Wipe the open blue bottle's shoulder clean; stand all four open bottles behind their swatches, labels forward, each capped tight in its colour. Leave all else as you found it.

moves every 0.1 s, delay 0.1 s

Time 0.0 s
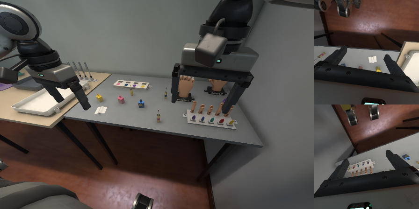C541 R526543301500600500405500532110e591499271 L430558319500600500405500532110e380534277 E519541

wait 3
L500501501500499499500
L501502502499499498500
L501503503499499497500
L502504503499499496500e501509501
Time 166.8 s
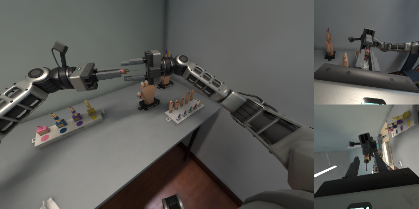C541 R471537338404500472500600500044e577562312 L469537338596500528528500404013e391559259 E484541

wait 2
R507500502e502503497 L492499498497500503500
R515499504500500499500e504504496 L482498496493499507500
R521497506498501494500 L467495492488498513500
R522496506496501487500 L456495489484498519500
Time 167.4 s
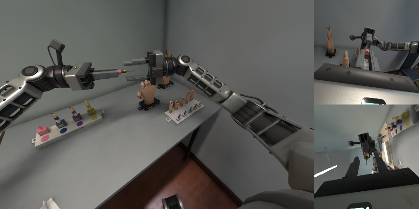C541 R474537339404501472501600500044e578563311 L466537337596506528528497404013e389556257 E484541

R517496503493502478500 L446496487481497522500
R509499500491504471500 L442500486479495523500
R503503498490507466500 L439503486480494524500
R500506497490509464500 L438504486481492524500
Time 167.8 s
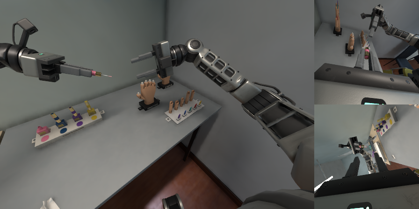C541 R481536340407526474529595490044e583551313 L444536332587541527536481409013e381540251 E484541

R500507497491512463500e492474507 L438505486481491525500e497469494
R500507496492514464500e480454510 L438507485482490525500e499471497
R501506497493515464500e476448508 L440512485483489525500e500479498
R502503497495517464500e470451505 L443520486484489525500e500484497
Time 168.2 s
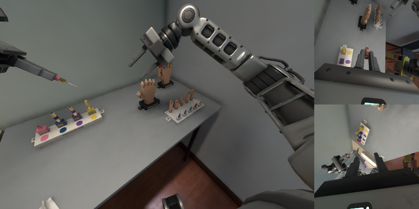C541 R481539339429568482570566471044e577533318 L418537325564574520556474421013e380526249 E484541

R502505496498519465500 L447532488485488526500
R503503497500520467500e463459499 L452540489487487526500
R503503497502519469500 L457545490489487526500
R503501497503518472500 L461544491490488524500
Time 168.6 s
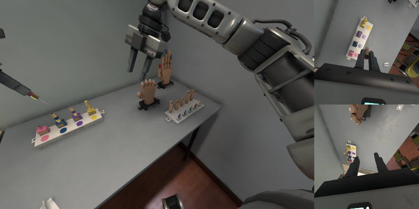C541 R482540338468594493582524448044e564514320 L395549320529595510577483439013e379523247 E484541

R502501498502514479500 L471538493492491518500
R502500499501509487500 L481529495495494512500
R502500499501504494500 L491518498
L497508499
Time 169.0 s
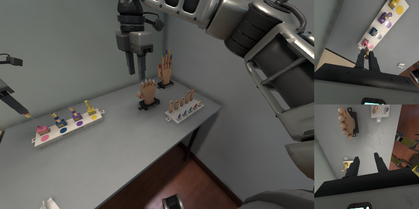C541 R483541337498600499573501432044e551506318 L382566316502600500588499452013e378526246 E484541

L499503500500500500500
R499500500500500500500
hold
L501500500
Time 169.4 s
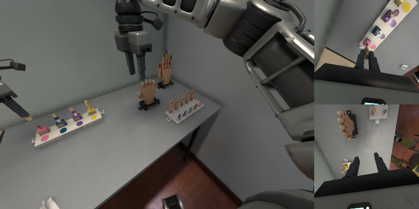C541 R483541337500600500572500431044e550506318 L381568316500600500588500453013e378527245 E484541

hold
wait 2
L500502499
L500504498
L499506499
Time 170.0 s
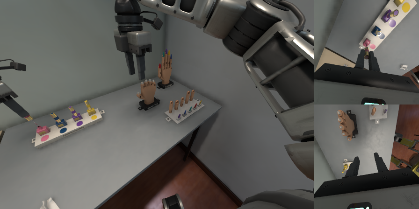C541 R483541337500600500572500431044e550506318 L381568316500600500588500452013e378527245 E484541

L500508500
L500511500
L500513500
L500513500
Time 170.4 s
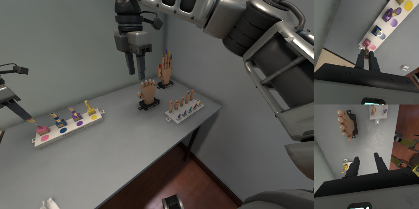C541 R483541337500600500572500431044e550506318 L381572316500600500588500452013e378528244 E484541

L501512500
L500510500
L500507501
hold
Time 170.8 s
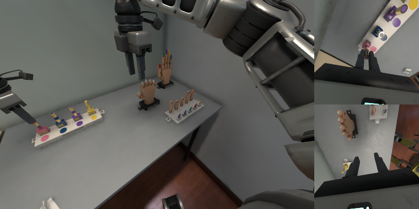C541 R483541337500600500572500431044e550506318 L381577316500600500588500452013e378530244 E484541

hold
L500500500
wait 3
L499501500
L499503500
L500504499
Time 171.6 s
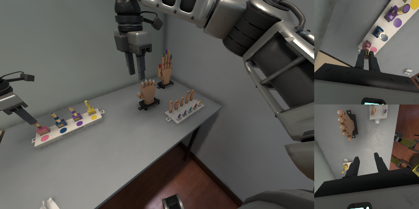C541 R483541337500600500572500431044e550506318 L381578316500600500588500452013e378530244 E484541

L500505499
L500506500
hold
hold
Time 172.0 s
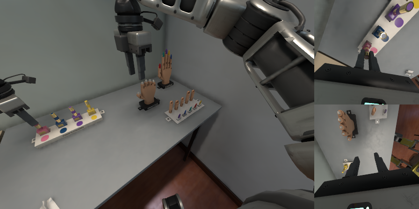C541 R483541337500600500572500431044e550506318 L381580316500600500588500452013e377531244 E484541

L500500500
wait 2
L500502500
L500503500500503500500
L500503500500518500500e499498500
L500502500500535500500
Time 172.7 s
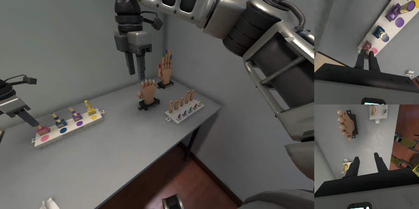C541 R483541337500600500572500431044e550506318 L381581316500600500587500451013e377531244 E484541

L500502500500549500500
L500502500500557500500
L500502500500561500500e499500500
L500502500500562500500
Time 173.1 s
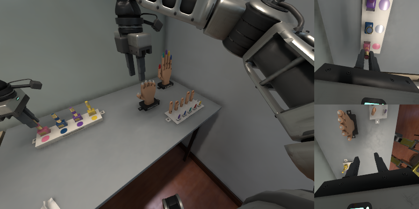C541 R483542337500600500572500431044e550506318 L381581316500600500540500409013e377532244 E484541

L500502499500562500500
Re500500499 L500502499499562500500e500499500
L500502499499562500500
L500502499499562500500
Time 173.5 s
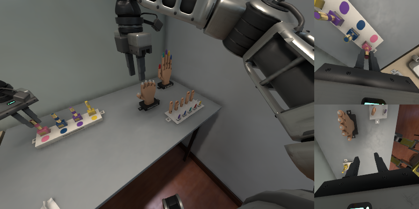C541 R483541337500600500572500431044e550505318 L381581316500600501444501417013e377531244 E484541

R500500500 L500502499499561500500
L500502499499561501500e500499501
L500502499499561501500
L500502498499562501500
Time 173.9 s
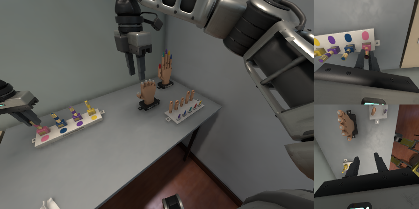C541 R483541337500600500572500431044e550506318 L381582316500600501400500492013e377532244 E484541

L499502498499561500500
Re500500499 L499502499499561500500e500498500
L499502499499561501500
L499502499500561501500
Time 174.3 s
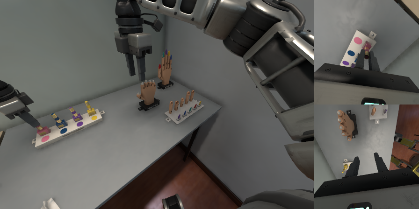C541 R483541337500600500572500431044e550505318 L381582316501600501423500564013e377532244 E484541

L499502499500561501500
L499502499500561501500e500499500
L498502499500561501500
L498502499500561501500
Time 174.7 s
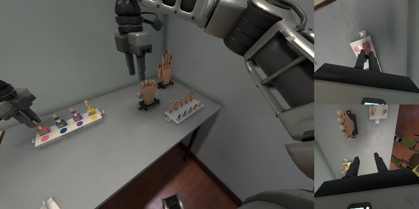C541 R483542337500600500572500431044e550505318 L381582316501600500513500599013e377532244 E484541

L498502500500561501500
Re500500499 L499502500500560501500e500499500
L499502500500554501500
L499502500500545501512
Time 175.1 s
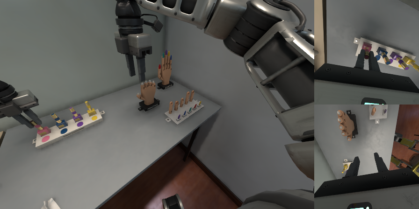C540 R483542337500600500572500431044e550505318 L381582316500600500579500562013e377532244 E484541

L499502500500527500500
L499501500500510500500
L500499500
L500499500501498500500
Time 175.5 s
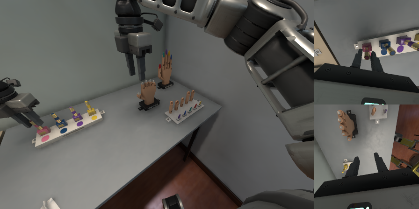C541 R483541337500600500572500431044e550505317 L381582316500600500597500523025e378532244 E484541

L500499501501486500500
L500500501500471500500
L500500500499457500500e500498501
L500500500500448500500
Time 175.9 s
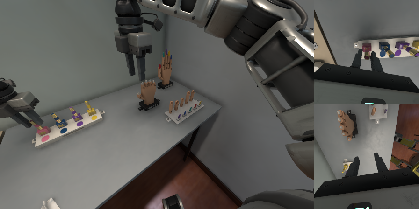C541 R483541337500600500572500431044e550505317 L381582316500600500591500543025e377532244 E484541

L500500500500443500500
L500500500500442500500
Re500500499 L501500500500442500500e500498500
L501500500500442500500
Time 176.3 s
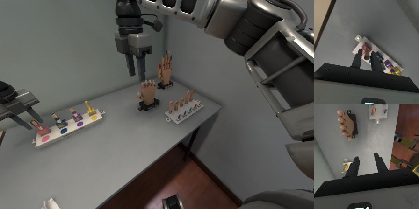C541 R483542337500600500572500431044e550505317 L381583316500600500533500594025e377533244 E484541

L500500500500442500500
L499500500500442500500
L500500500500442500500e499499500
Re499503501 L500500500500442500500
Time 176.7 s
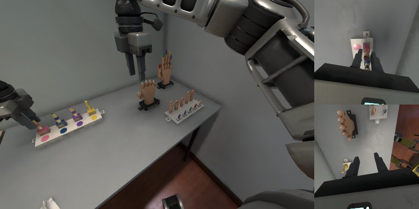C541 R483541337500600500572500431044e550504317 L381582316500600500451500587025e377532244 E484541

L500500500500442500500
L500500500500442499500e499499500
L500499500500442499500
L500500500500442500500
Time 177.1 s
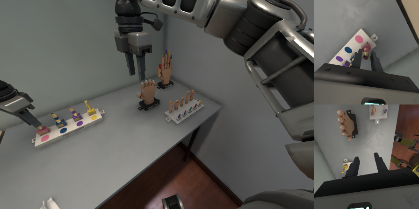C541 R483541337500600500572500431044e550505317 L381582316500600500402500521025e377532244 E484541

L500501500500442500500
L500500500500442500500e499499500
L500500499500442500500
L500500500500442500500
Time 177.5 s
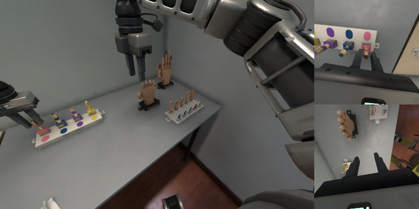C541 R483542337500600500572500431044e550505318 L381582316500600500420500441025e377532244 E484541

Re500500499 L500500500500442500500e500499500
L500500500500444500500
L500499500500452500500
L500500500500462500475
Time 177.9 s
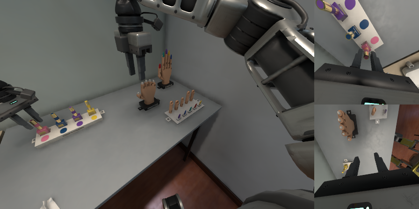C541 R483541337500600500572500431044e550505317 L381582316500600500490500400025e377531244 E484541

L500500500500478500500
hold
L500500500
L500500500500503500500
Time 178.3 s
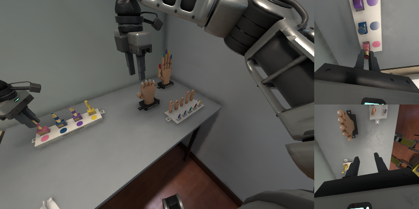C541 R483541337500600500572500431044e550505317 L381582316500600500526500403013e377532244 E484541

L500500500500514500500
L500500500500528500500
Re500500500 L500500500500543500500e500497500
L500501500500553500500
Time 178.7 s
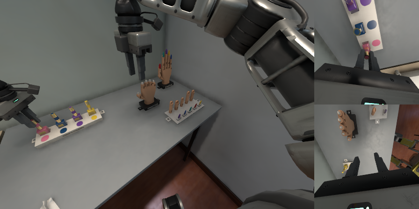C541 R483541337500600500572500431044e550505317 L381582316500600500498500400013e377531244 E484541

L500501500499557500500
L500501499499558500500
L500501499499558500500e499500500
L500501499499558500500
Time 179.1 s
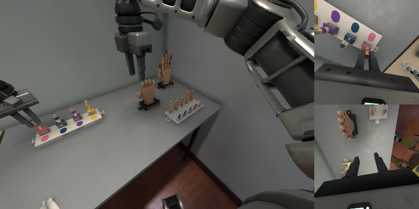C541 R483541337500600500572500431044e550505317 L381582316500600501432500427013e377532244 E484541

L500501499499558500500
L500501499499558500500e500499501
L500501498499558500500
L499501498499558500500
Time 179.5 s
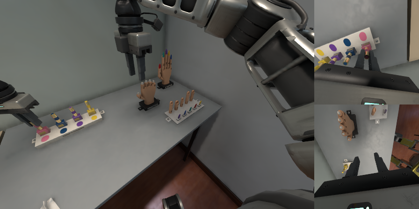C541 R483542337500600500572500431044e550505317 L381582316500600501401500513013e377532244 E484541

L499501498499557500500
Re500500499 L499502498499557501500e500498501
L499502499499558501500
L498502499499558501500
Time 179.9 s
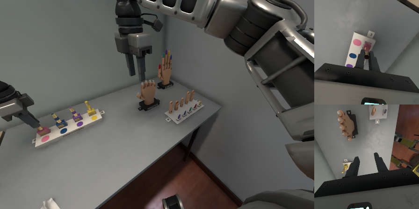C541 R483541337500600500572500431044e550505317 L381582316500600501435500576013e377532244 E484541

L498502499499558501500
L498502499500558501500
L498502499500558501500e499498500
L498502499500558501500
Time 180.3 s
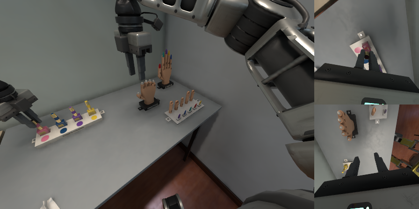C541 R483541337500600500572500431044e550504317 L381582316501600500514500599013e377532244 E484541

L498502500500558501500
L498502500500556501500
L499502500500549501500
L500502499500539501500e499498500
